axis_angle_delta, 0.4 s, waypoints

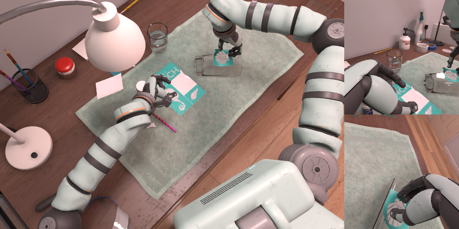R 529 -454 861, 30 10 -95, -78 -55 -30, 23, tips 13 32 104, 17 68 106, 3 68 105. L 528 -205 915, -28 -69 -67, -93 37 0, 18, tips 13 -18 104, 13 -61 105, 5 -36 62. Camera 236 84 1658, 28 -29 -92, -71 -71 0

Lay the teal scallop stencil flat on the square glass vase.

right position: -0.2 0.0 -0.7; rotation: 0.01 0.35 -0.94 10.2; gripper: 2.4; thumb: 0.0 0.0 0.0; index: 0.0 0.0 0.0; middle: 0.0 0.0 0.0
left position: 0.0 0.0 0.0; gripper: 1.8; thumb: 0.0 -0.1 0.0; index: 0.0 0.0 0.1; middle: 0.0 0.0 0.0
